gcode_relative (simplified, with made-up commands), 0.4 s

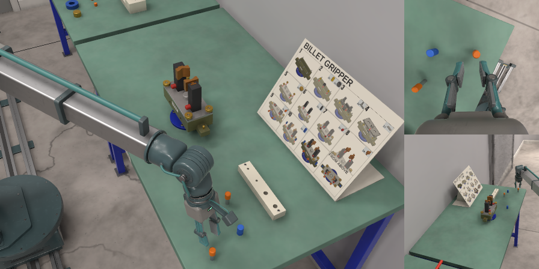R 542 -848 85, 7 -24 -97, -94 -34 2, 30. Base. Camera 273 -1321 1027, 32 61 -73, 89 -46 0

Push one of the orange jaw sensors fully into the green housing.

G91 G1 X-2.5 Y-7.4 Z-6.1 A-0.2 B-0.7 C-2.3 S29.9
